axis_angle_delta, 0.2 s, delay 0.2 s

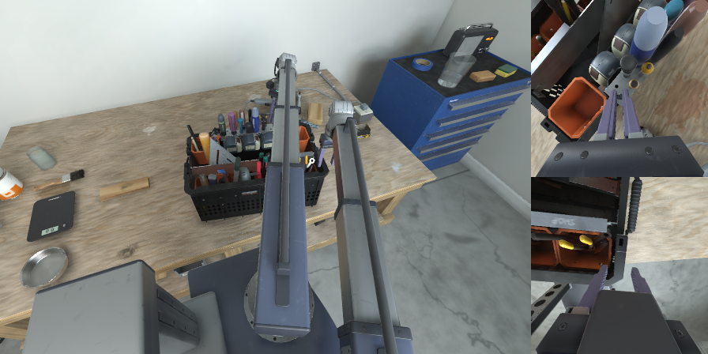R 416 587 257, 1 0 -100, 99 -17 1, 44. L 301 881 276, -33 -24 -91, -57 82 0, 9. Camera -15 75 951, 21 59 -78, 94 -33 0

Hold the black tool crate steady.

right position: 0.0 0.0 -0.3
left position: 0.0 0.0 -0.4; rotation: -0.72 0.66 -0.21 0.1; gripper: 0.6
